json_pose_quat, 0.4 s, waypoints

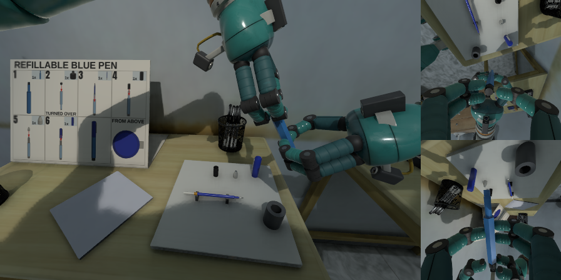R 422 -89 154, 37 80 -47, -93 34 -16, 9, tips 0 -15 129, 12 11 129, -12 12 130. L 423 -69 209, -7 -47 -88, 94 -32 10, 16, tips 0 17 129, 12 -16 131, -12 -16 131. Base. Head 6 32. Camera 197 9 296, 85 9 -52, 10 -99 0
{"right": {"position": [0.422, -0.089, 0.154], "rotation": [0.457, -0.526, 0.679, 0.233], "gripper": 0.009, "thumb": [0.000, -0.015, 0.129], "index": [0.012, 0.011, 0.129], "middle": [-0.012, 0.012, 0.130]}, "left": {"position": [0.423, -0.069, 0.209], "rotation": [0.181, 0.796, 0.553, -0.168], "gripper": 0.016, "thumb": [0.000, 0.017, 0.129], "index": [0.012, -0.016, 0.131], "middle": [-0.012, -0.016, 0.131]}, "base": [0.000, 0.000, 0.000], "head": [0.101, 0.550]}

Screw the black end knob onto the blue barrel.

{"right": {"gripper": 0.000, "thumb": [0.000, -0.006, 0.125], "index": [0.012, 0.004, 0.125], "middle": [-0.012, 0.005, 0.127]}, "left": {"position": [0.423, -0.067, 0.210], "rotation": [0.091, 0.447, 0.858, -0.236], "index": [0.012, -0.017, 0.131]}}
